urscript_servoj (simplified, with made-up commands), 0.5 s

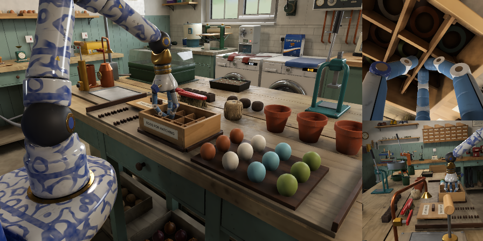R joints -27 20 -43 111 10 54 -92, 459 -90 66, -1 -9 -100, 32 94 -9, 10, tips 0 -17 147, 9 6 145, -10 7 146. Torso joints 484. Base. Camera -300 -538 386, 83 43 -36, 46 -89 -2
servoj([-0.4632, 0.3514, -0.7479, 1.9304, 0.1760, 0.9468, -1.6005])
rq_move(236)
set_thumb([0.000, -0.017, 0.147])
set_index([0.009, 0.006, 0.145])
set_middle([-0.010, 0.007, 0.146])
set_torso([0.484])
set_base([0.000, 0.000, 0.0000])

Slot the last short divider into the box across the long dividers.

servoj([-0.4748, 0.3213, -0.7564, 1.9053, 0.1487, 0.9946, -1.5808])
rq_move(220)
set_thumb([0.000, -0.016, 0.147])
set_index([0.017, 0.009, 0.147])
set_middle([-0.016, 0.009, 0.147])
set_base([0.000, 0.000, -0.0001])
